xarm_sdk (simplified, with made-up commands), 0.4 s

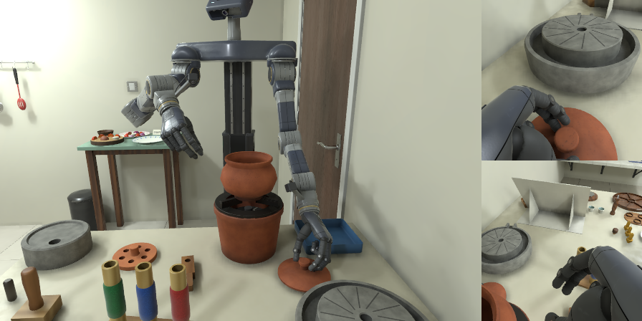R 641 -21 1124, -4 54 -84, 100 8 1, 30, tips 15 24 124, 24 69 126, 6 69 125, -10 40 66, -22 39 59. L 679 277 826, 41 -39 -83, -64 -76 4, 39, tips 15 -20 125, 23 -73 126, 6 -73 126, -10 -40 65, -22 -40 58. Base. Camera 1388 182 1315, -95 -11 -28, -11 99 -1
right.set_servo_cartesian([641.1, -21.0, 1124.5, 179.5, -32.9, 95.1])
right.set_gripper_position(264)
right.move_thumb(14.8, 24.3, 124.2)
right.move_index(23.9, 69.1, 125.5)
right.move_middle(6.0, 69.0, 125.4)
right.move_ring(-9.7, 40.4, 66.1)
right.move_little(-21.5, 38.9, 59.4)
left.set_servo_cartesian([679.4, 277.1, 826.0, 177.2, -34.3, -38.6])
left.set_gripper_position(341)
left.move_thumb(14.9, -19.9, 124.6)
left.move_index(23.4, -73.5, 125.6)
left.move_middle(6.4, -73.3, 125.7)
left.move_ring(-10.0, -40.3, 65.2)
left.move_little(-21.6, -39.8, 58.4)
base.move(0.0, 0.0, 0.0)

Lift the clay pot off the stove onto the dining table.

right.set_servo_cartesian([633.9, 20.0, 1124.1, 177.6, -33.8, 90.6])
right.set_gripper_position(266)
right.move_thumb(14.6, 24.1, 124.2)
right.move_index(23.3, 69.0, 125.5)
right.move_middle(6.0, 69.2, 125.5)
right.move_ring(-9.7, 40.6, 65.5)
right.move_little(-21.4, 38.9, 59.5)
left.set_servo_cartesian([676.9, 274.9, 869.5, 177.7, -34.6, -40.4])
left.set_gripper_position(283)
left.move_thumb(14.8, -23.8, 123.6)
left.move_index(23.4, -71.9, 124.7)
left.move_middle(6.5, -71.2, 124.8)
left.move_ring(-10.0, -40.3, 66.3)
left.move_little(-21.6, -38.8, 59.4)
base.move(-0.1, -0.3, 0.0)
